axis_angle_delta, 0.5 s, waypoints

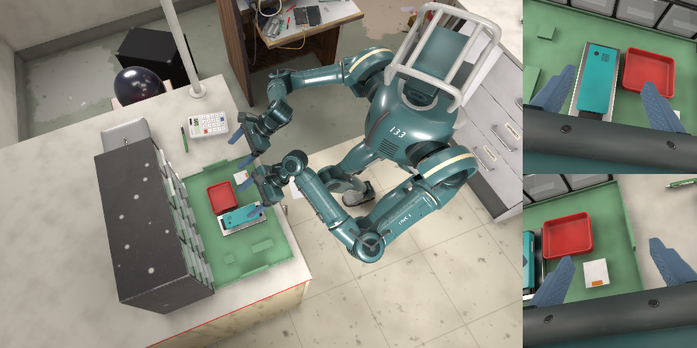R 581 -110 107, 74 -1 -67, -1 -100 0, 90. L 608 59 99, 76 -1 -65, 0 -100 1, 80. Base. Camera 640 474 1067, -10 -45 -89, -93 35 -7

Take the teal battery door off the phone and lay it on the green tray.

right position: -0.1 0.1 0.0; rotation: 0.12 0.13 0.98 0.1
left position: 2.8 1.3 -4.8; rotation: 0.55 -0.75 -0.38 1.0; gripper: 5.9
base: 0.0 0.0 0.0
